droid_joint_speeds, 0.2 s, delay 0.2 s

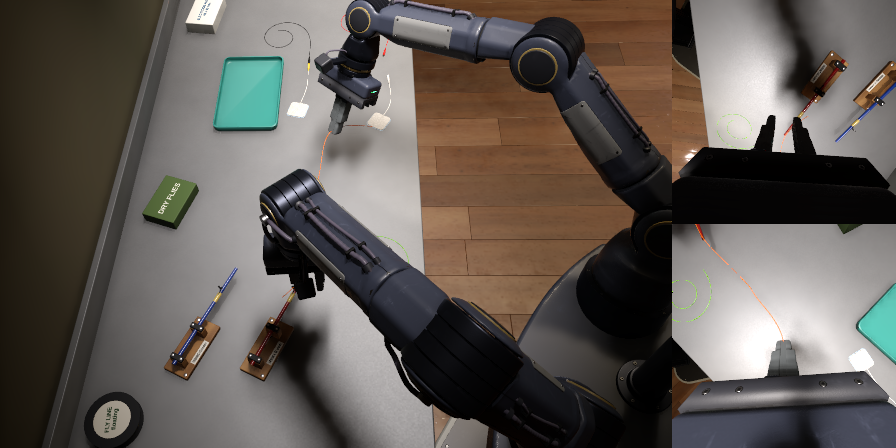R joints -6 56 -7 43 13 77 98, 664 -115 96, 7 45 -89, 99 -15 0, 0. L joints -1 26 11 85 -25 76 -34, 494 205 132, -1 0 -100, 80 60 -1, 24. Torso joints 447. Camera 165 536 1011, 34 -43 -84, -82 -57 -5

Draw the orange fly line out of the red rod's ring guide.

[0.11, 0.21, -0.01, -0.32, 0.03, 0.06, 0.07, 1.00, -0.12, 0.29, 0.14, -0.04, -0.11, -0.13, -0.35, 0.78, 0.000]
